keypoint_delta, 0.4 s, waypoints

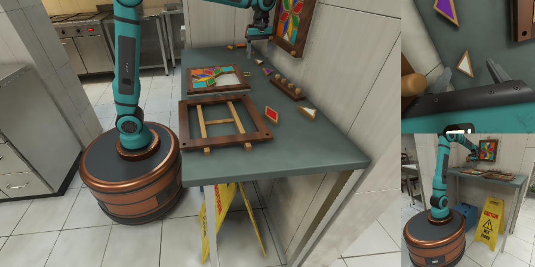R 264 328 994, 0 99 -11, -100 0 -3, 82. Camera 1232, -4 63 78, 100 6 0

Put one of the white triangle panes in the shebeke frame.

R500522502500501500500500498
